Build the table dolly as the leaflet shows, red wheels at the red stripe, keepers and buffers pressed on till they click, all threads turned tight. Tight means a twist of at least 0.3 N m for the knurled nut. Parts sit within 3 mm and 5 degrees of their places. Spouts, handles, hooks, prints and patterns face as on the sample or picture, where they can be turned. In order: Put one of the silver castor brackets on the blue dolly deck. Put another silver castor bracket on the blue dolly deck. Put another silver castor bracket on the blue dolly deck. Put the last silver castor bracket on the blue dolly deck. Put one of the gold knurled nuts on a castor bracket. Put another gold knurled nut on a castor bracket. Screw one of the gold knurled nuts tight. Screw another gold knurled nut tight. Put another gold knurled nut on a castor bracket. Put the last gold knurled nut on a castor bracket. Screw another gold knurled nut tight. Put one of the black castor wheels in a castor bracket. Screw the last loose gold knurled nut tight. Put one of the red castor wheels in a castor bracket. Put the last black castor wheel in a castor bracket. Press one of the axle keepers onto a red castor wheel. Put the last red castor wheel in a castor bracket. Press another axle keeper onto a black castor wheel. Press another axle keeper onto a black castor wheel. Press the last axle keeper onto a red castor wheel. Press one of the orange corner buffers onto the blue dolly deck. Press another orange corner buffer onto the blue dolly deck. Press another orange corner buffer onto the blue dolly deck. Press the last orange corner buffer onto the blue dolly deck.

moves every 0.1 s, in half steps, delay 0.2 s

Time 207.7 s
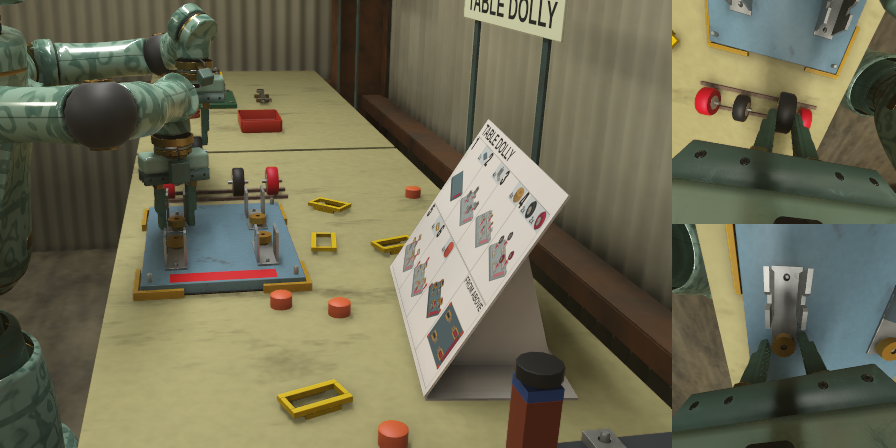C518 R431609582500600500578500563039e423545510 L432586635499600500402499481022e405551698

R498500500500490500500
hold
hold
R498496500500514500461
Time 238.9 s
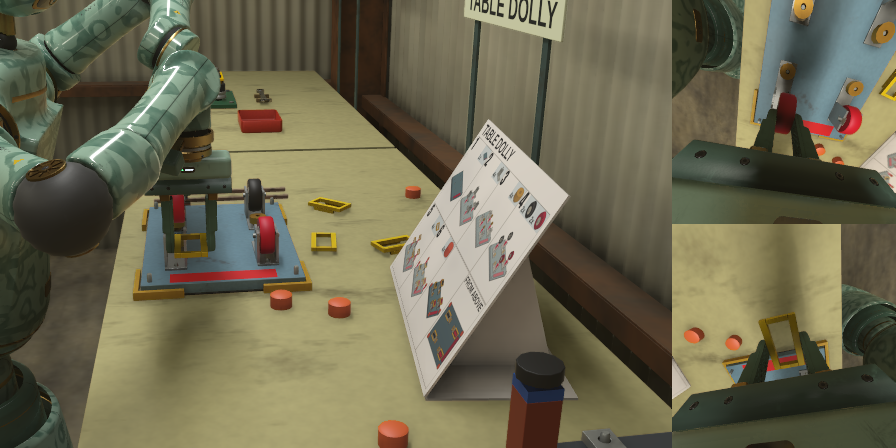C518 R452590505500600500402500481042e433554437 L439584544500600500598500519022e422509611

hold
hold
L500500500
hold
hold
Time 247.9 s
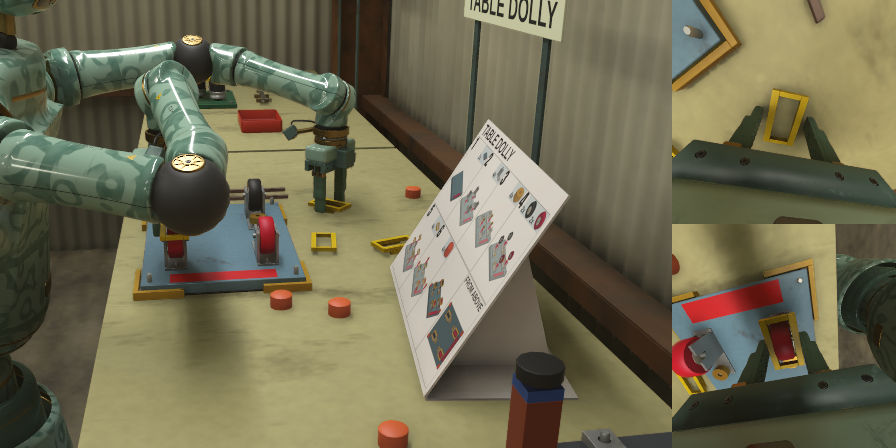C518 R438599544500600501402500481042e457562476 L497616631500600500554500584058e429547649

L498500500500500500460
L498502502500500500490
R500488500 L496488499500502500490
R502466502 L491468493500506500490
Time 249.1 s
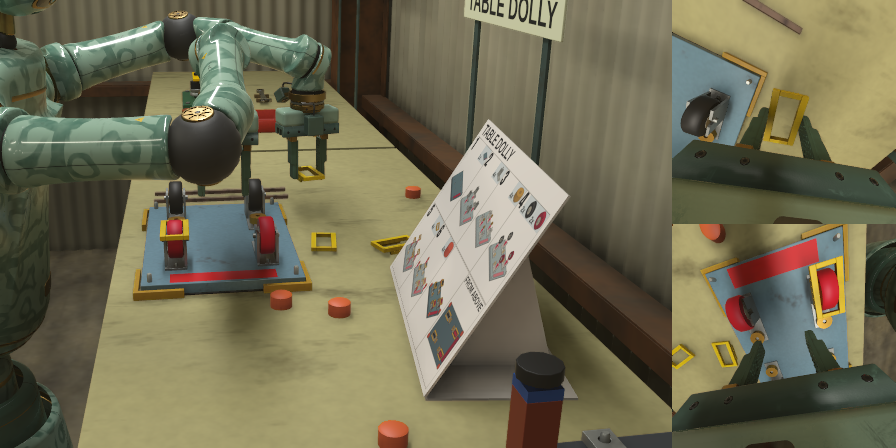C518 R459587561500600500401500487057e460550490 L484595621501600500596500529042e422535657

R580518559502506498500 L480480487
R581524555500506498500 L491492495500502500500
R580534547500508498500
R578544537502508498500
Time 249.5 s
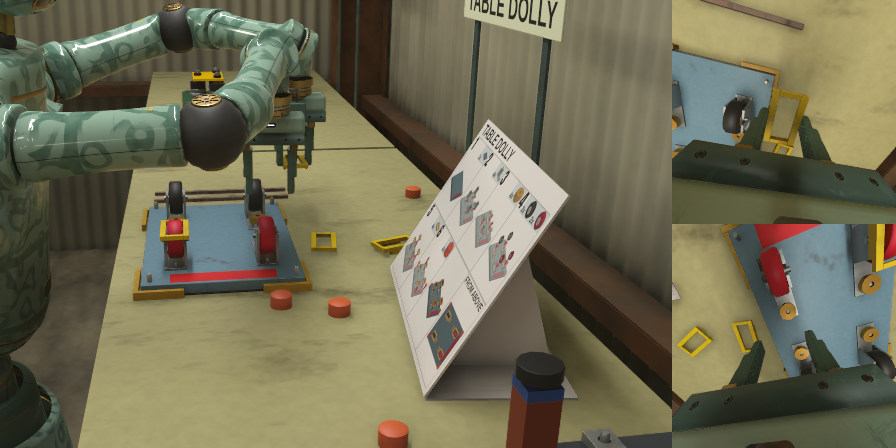C518 R479592576500600499400500492057e459549505 L480590617500600500598500518042e421532658

R566552520
R549556505502504498500
R534552495
R523542492
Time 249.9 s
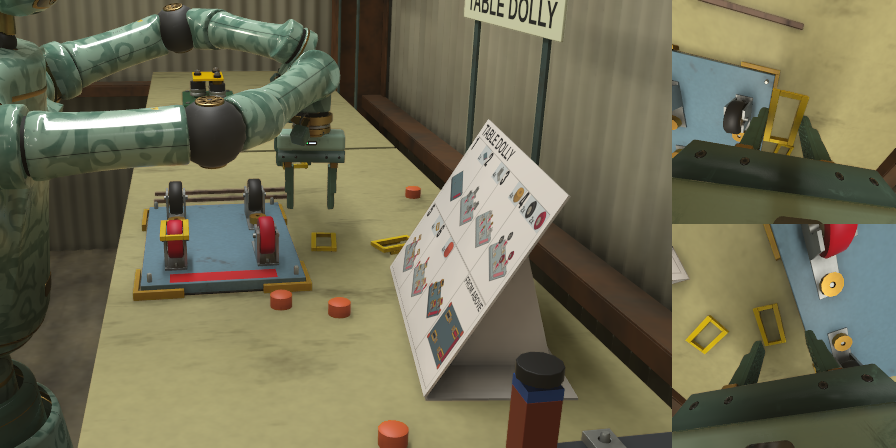C518 R492603579500600500400500496057e457554515 L480590617500600500598500518042e421532658

R515528494
R506512497
hold
hold
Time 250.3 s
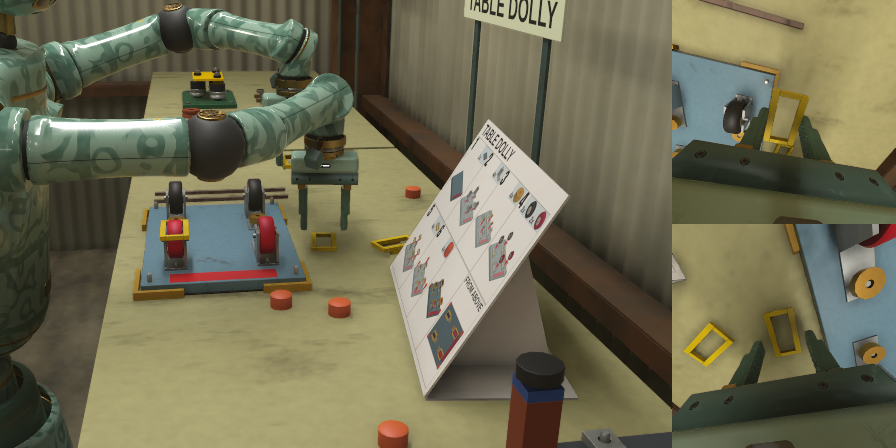C518 R495608579500600500400500496057e457557516 L480590617500600500598500518042e421532658

hold
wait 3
R498516498
R498530498500502502500
R498530500
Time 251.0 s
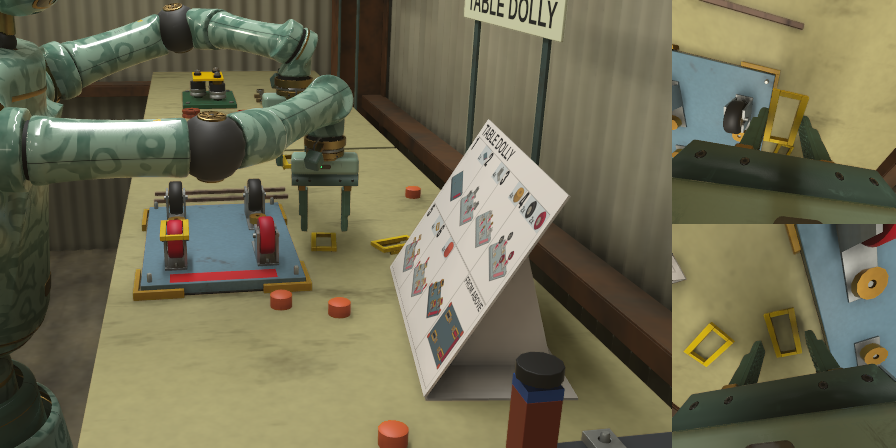C518 R495610578501600500400501496057e457558516 L480590617500600500598500518042e421532658

R498520500
R498512500
R500508500
hold
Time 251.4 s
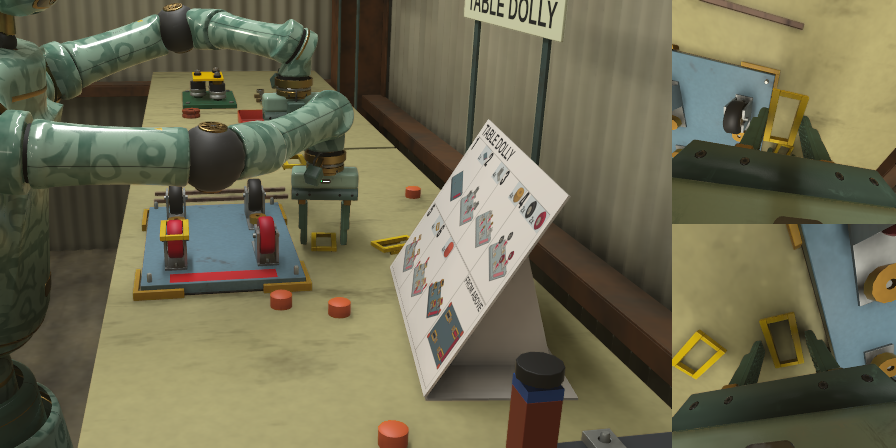C518 R495615578499600500400500497057e457561516 L480590617500600500598500518042e421532658

hold
R498498498
hold
hold
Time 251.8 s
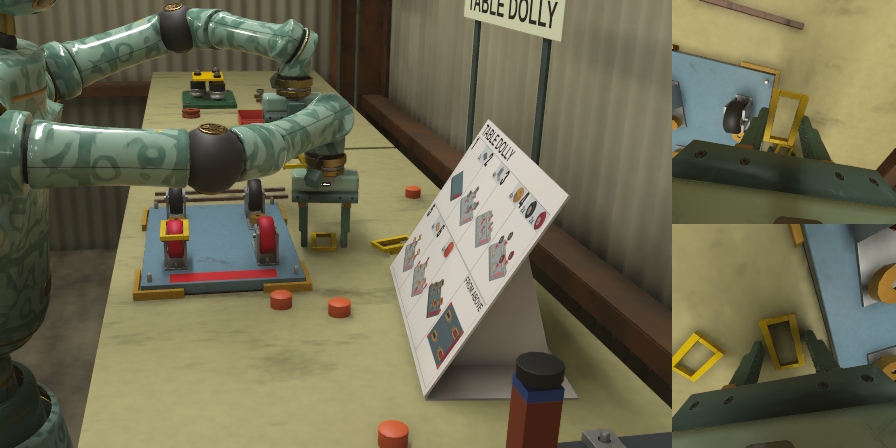C518 R495616578500600500400500497057e457562516 L480590617500600500598500518042e421532658

R498498500500500500460
R498498500500500500460
R500498500500500500460
R500498500500500500490
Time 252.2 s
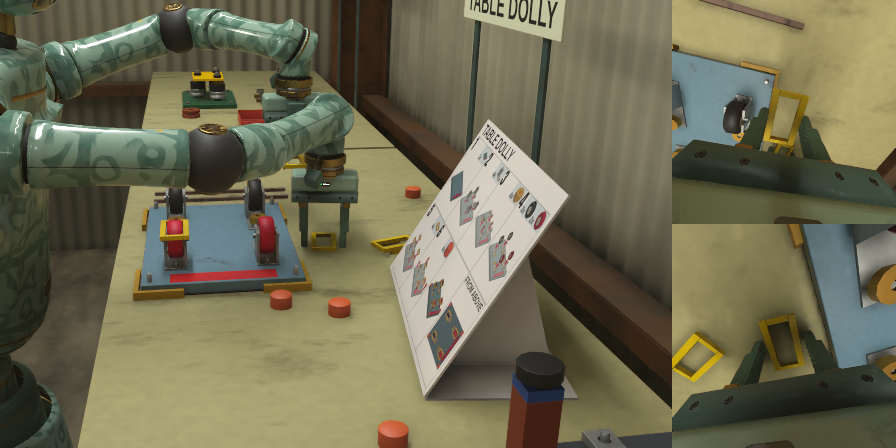C518 R495616578500600500400500497042e457562516 L480590617500600500598500518042e421532658

R498494500500500500490 L495498497
R496474499500498500490 L482494485
R489448496 L464488473
R468428491500496500500 L450484463
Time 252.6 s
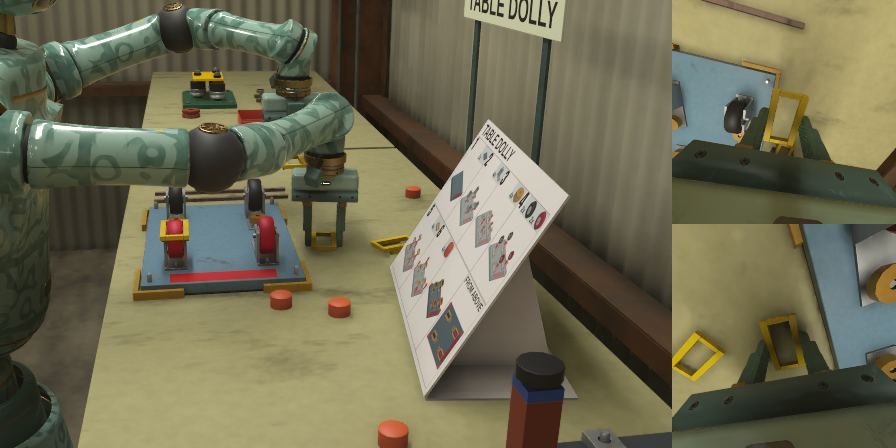C518 R494612578499600500400499496042e457560516 L478590615500600500598500518042e420532658

R449420485500494500500 L445488456
R432424478500492500500 L447494457
R419432476500492502500 L455500466
R411442475500492502500e503480455 L468508476e498490498
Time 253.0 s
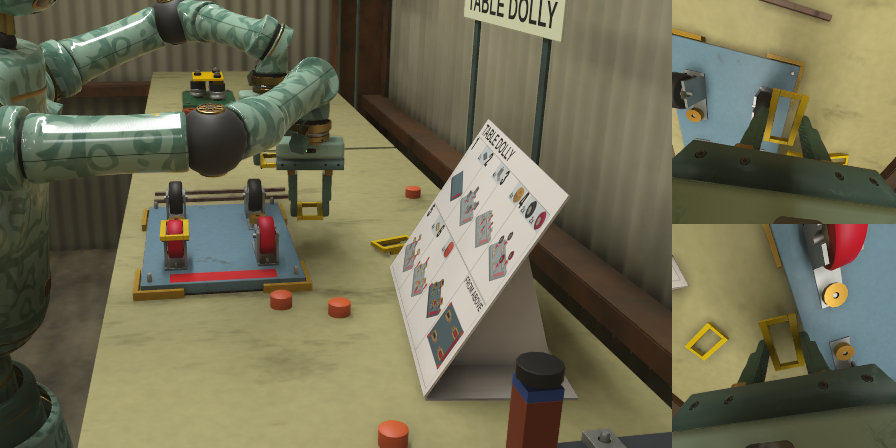C518 R482595574501600501400501491042e459552507 L467588606500600500598499518042e418528659

R407448472498490502500e502486461 L482514485
R405456472498490502500e500486470 L491512493
R405460472498492502500
R413466475500494502500 L498498500
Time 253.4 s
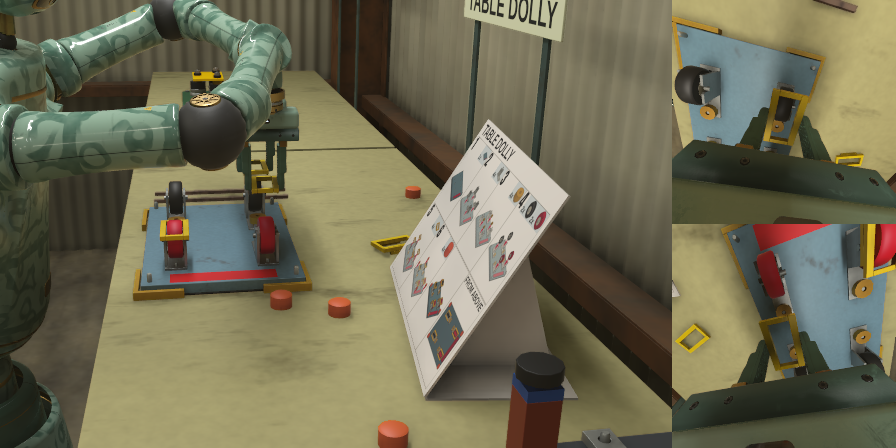C518 R463585568500600501401500485042e460548498 L463590603500600500598500518042e418527658

R426474477500494502500
R443480482
R458484488
R475490496
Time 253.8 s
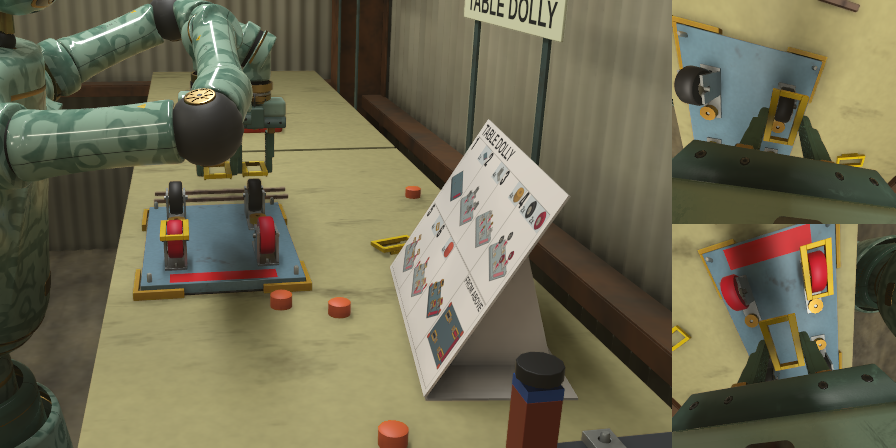C518 R449580564500600501402500481042e459546494 L463590603500600500598500518042e418527658

hold
hold
hold
hold
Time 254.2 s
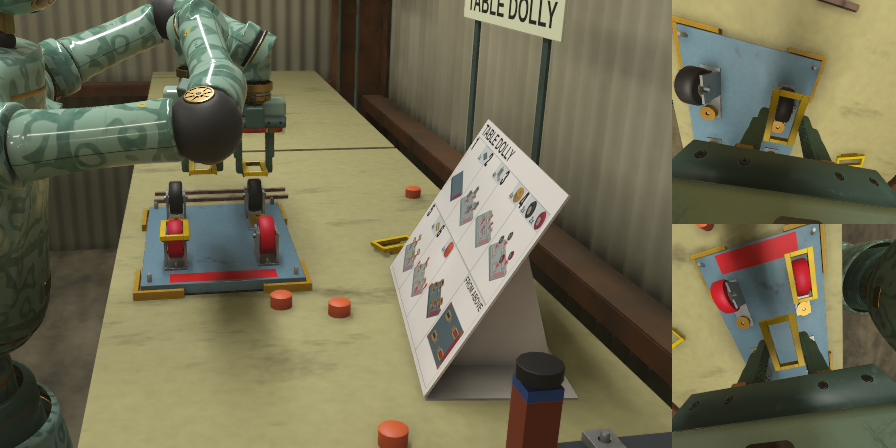C518 R446579563499600501402500481042e459546494 L463590603500600500598500518042e418527658

L498508498
L500516498
L500520500
L498518500
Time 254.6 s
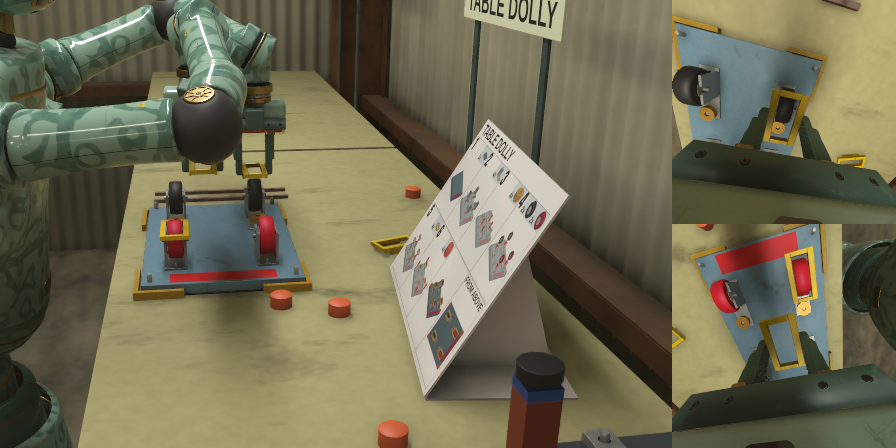C518 R446579563499600501402500481042e459546494 L463592603500600500598500518042e418528658

L498518500
L500516500
L500514500
L498512500
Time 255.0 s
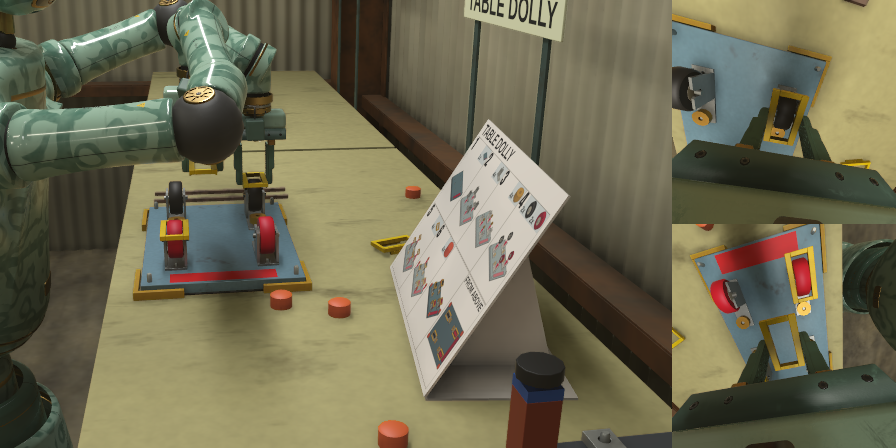C518 R446579563499600501402500481042e459546494 L463597603500600500598500518042e419530659

hold
hold
hold
L500504500
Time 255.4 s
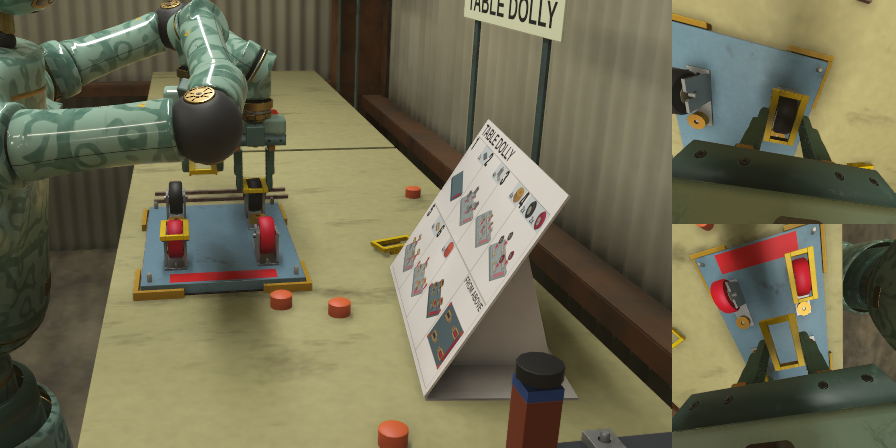C518 R446579563499600501402500481042e459546494 L463598603500600500598500518042e419531659

L500508500
L500512500
R500500498 L500518500
L500524500
L500528500
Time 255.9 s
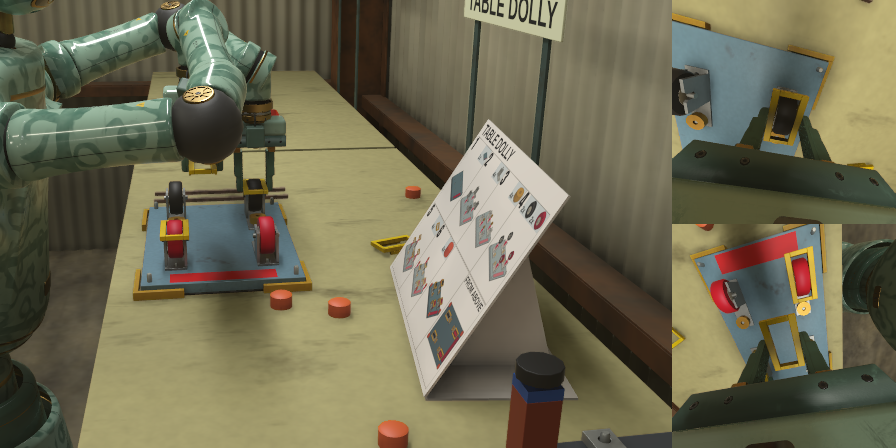C518 R446578563500600501402500481042e459546494 L463599603500600500598500518042e420532659

L500530500
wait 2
L500522500
L500514500
L500504500
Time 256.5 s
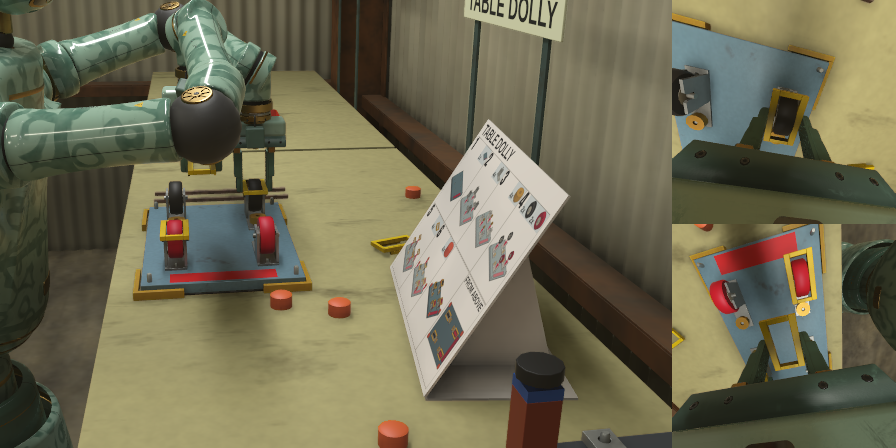C518 R446579563500600501402500481042e459546494 L463599603500600500598500518042e420532659

L500496500
L500494498
hold
hold
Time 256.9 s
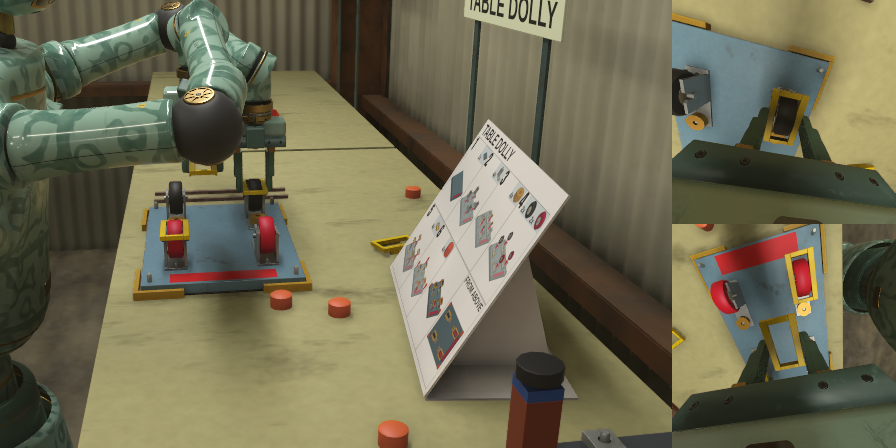C518 R446579563499600501402500481042e459546494 L463599603500600500598500518042e420532659

hold
L500494498500500500515
hold
hold
hold
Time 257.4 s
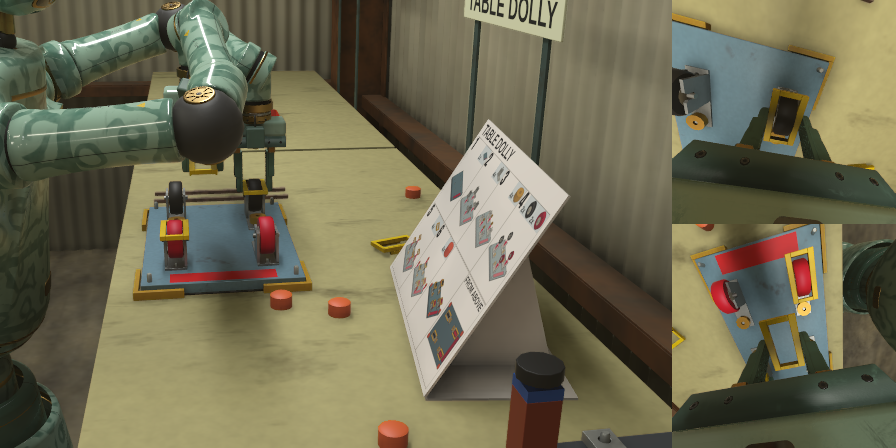C518 R446578563500600501402500481042e459546494 L463598603500600500598500518057e420532659

L500496502
L500474502
L503452506500504500500
L520446527500528500500
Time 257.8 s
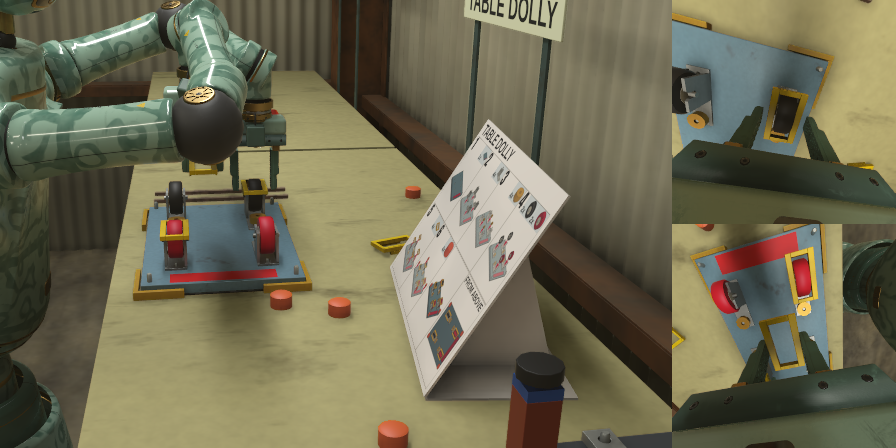C518 R446579563499600501402500481042e459546494 L463597603500600500598500518057e419530659

R497500505 L540454553500552500500
R486504526 L553486571500564500500
R473508549 L558516576500566500500
R464512568 L551530569500560500500
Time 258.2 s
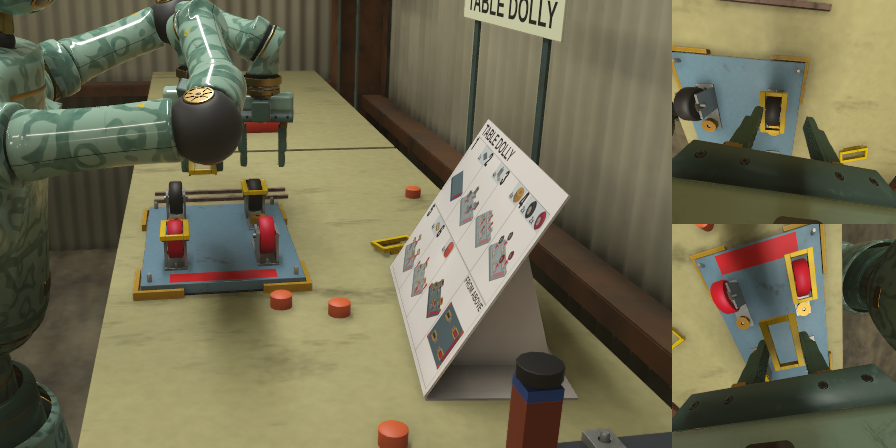C518 R446579564500600501402500481042e459546497 L470587611500600500600500491057e418532661

R458516581 L541534555502550498500
R452520586 L528536536502530498500
R454520584 L515534520500512498500
R460522573 L507520507
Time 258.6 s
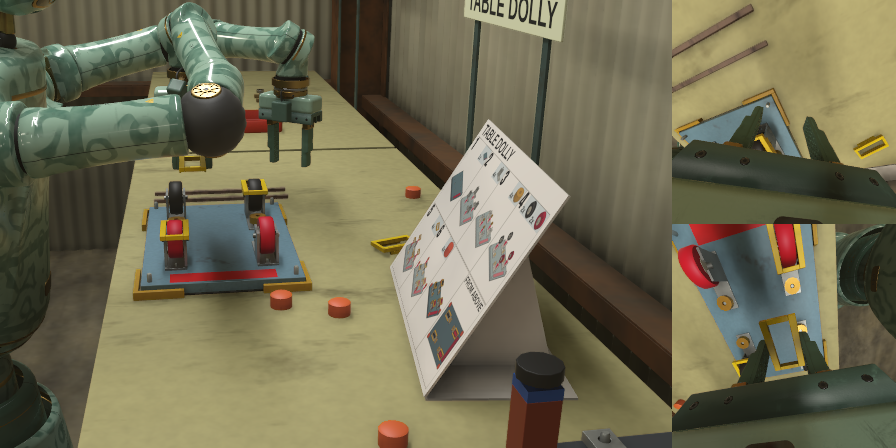C518 R437582580499600500402499481042e457548515 L480593626499600500588500452057e419542663

R466524560 L500506502
R476524542
R486522526
R494514511
